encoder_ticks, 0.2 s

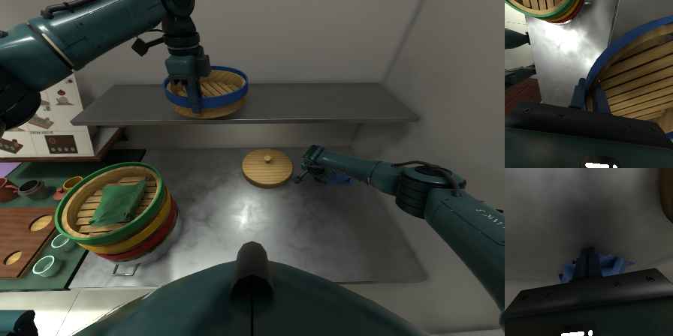R joints 65 22 -95 49 -131 63 -86, 625 -277 15, 31 -35 -88, 75 66 0, 2. L joints 101 24 -83 69 95 -104 -49, 552 139 379, 1 -1 -100, 100 -9 1, 14. Torso joints 480. Base. Head 0 46. Camera 110 1 609, 70 0 -72, 0 -100 0
2791,2293,969,2608,563,2763,1066,2,3196,2319,1103,2833,3132,869,1492,14,480,0,0,2048,2047,2570

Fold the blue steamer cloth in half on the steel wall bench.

2790,2293,968,2604,564,2762,1064,1,3203,2390,1111,3004,3171,868,1540,1,479,0,0,2048,2049,2569
